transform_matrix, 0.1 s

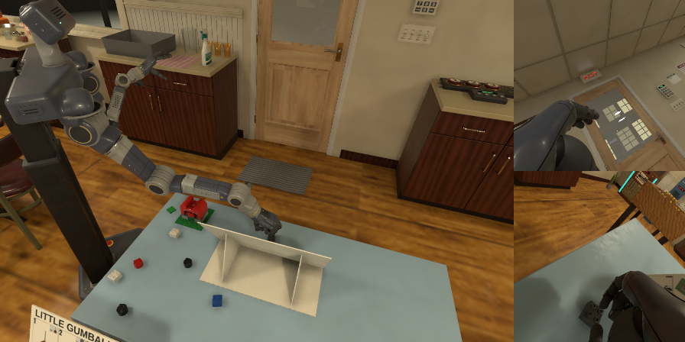R 591 -522 50, -1 1 -100, 86 -51 -1, 12, tips 17 28 106, 17 66 108, 6 43 74, -10 40 66, -21 39 60. L 467 389 449, 89 24 -37, -36 -9 -93, 96, tips 15 12 123, 21 -106 124, 4 -106 125, -13 -107 122, -28 -104 102. Base. Camera 187 -1177 955, 37 70 -61, 89 -45 3
right matrix: 0.509 0.861 -0.006 0.591 0.861 -0.509 0.011 -0.522 0.007 -0.011 -1.000 0.050; gripper: 0.012; thumb: 0.017 0.028 0.106; index: 0.017 0.066 0.108; middle: 0.006 0.043 0.074; ring: -0.010 0.040 0.066; little: -0.021 0.039 0.060
left matrix: 0.260 -0.363 0.895 0.467 -0.966 -0.094 0.242 0.389 -0.004 -0.927 -0.375 0.449; gripper: 0.096; thumb: 0.015 0.012 0.123; index: 0.021 -0.106 0.124; middle: 0.004 -0.106 0.125; ring: -0.013 -0.107 0.122; little: -0.028 -0.104 0.102
base: 0.000 0.000 0.000

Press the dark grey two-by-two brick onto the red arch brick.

right matrix: 0.582 0.813 0.000 0.602 0.813 -0.582 0.002 -0.538 0.002 -0.001 -1.000 0.035; thumb: 0.017 0.027 0.106; little: -0.021 0.039 0.059
left matrix: 0.260 -0.363 0.895 0.467 -0.966 -0.095 0.242 0.389 -0.003 -0.927 -0.375 0.449
